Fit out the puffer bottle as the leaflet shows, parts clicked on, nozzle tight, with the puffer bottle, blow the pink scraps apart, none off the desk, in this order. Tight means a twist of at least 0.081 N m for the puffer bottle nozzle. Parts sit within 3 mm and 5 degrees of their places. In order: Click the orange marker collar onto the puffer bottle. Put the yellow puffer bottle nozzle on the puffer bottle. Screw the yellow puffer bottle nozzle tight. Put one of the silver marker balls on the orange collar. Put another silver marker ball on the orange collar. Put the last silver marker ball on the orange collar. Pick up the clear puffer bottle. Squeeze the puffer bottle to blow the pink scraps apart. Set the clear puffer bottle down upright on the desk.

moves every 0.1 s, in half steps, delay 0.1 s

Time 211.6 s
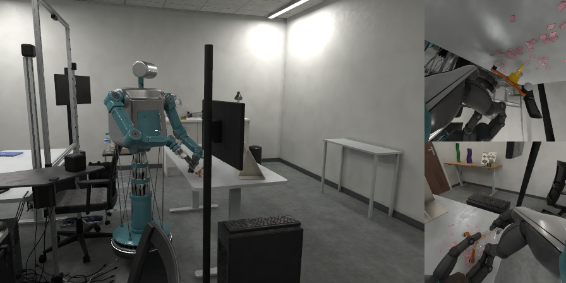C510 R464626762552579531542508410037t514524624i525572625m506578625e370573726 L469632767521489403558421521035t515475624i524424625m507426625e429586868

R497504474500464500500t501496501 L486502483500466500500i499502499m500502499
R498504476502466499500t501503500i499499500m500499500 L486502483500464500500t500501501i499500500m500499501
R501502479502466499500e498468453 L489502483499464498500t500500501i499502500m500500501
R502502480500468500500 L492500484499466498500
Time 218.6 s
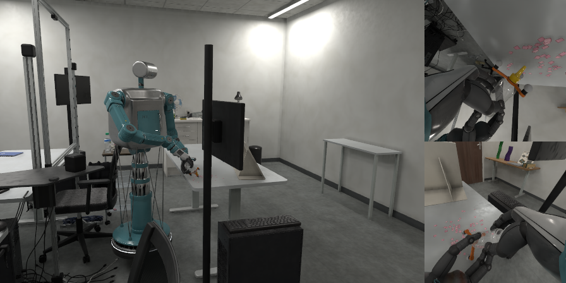C510 R460625757531584545573510432024t515532622i524568625m506573624e369564712 L464632762557488419550426545022t515465622i523428625m506428624e415589869

Rt505531486i498481494m499482494 Lt503471487i498520495m500518494
Ri498481494m499482494 Lt503472487m500518494
Rt506531486i497481494m499481493 Lt503471486
Rm499481493 Lt503470485
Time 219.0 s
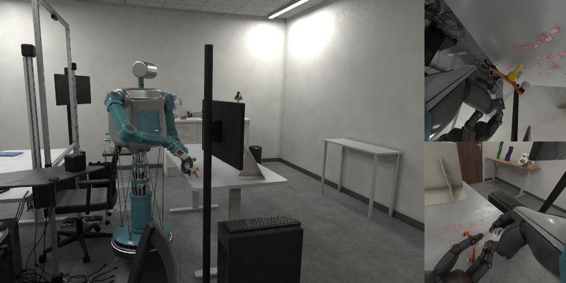C510 R461625757531584545573510432020t514533622i524565624m506571625e369564712 L464632762557489419550426545019t515465622i523430625m507431624e415589869

Rt506532485
R500500497t505525490i498487496m499486495 Lt502476490i499513497m499512496
R504500499500502500500t502509498i500496499m500495499 L505500503500502500500t501492497i500504499m500504499
R510500502500504500500t501500500i500501500m501500500 L509500505500504500500t500501500i500499500m500499500
R515500506501506502500t500499500i500501500m501501500 L516500507500506500500t500501500
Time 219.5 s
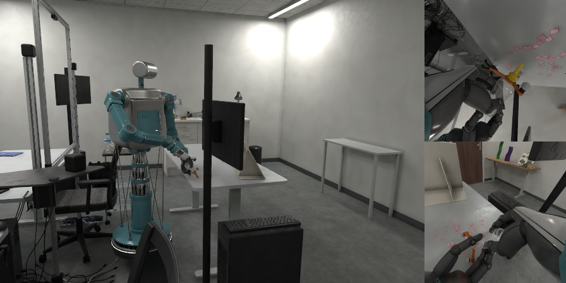C510 R461625756532584545572509432023t514531623i524566625m506572625e370564713 L464632763556489418551426545023t514467623i524428625m507429625e416588869

R519500510501508502500t500501499i499500500m500501499 L522498508500508500500t501499499i499500499m500500499
R523500512500510500500t500502499i499500500m500500499 L530496509498510501500t501498499i499501499m500501499
R526500512500510500500t500498499i499502499m500502499 L532496510498510501500t501499499i499500500m500500499
R526500512498510501500t501495500i499503499m500502499 L532498510500510500500t500498499
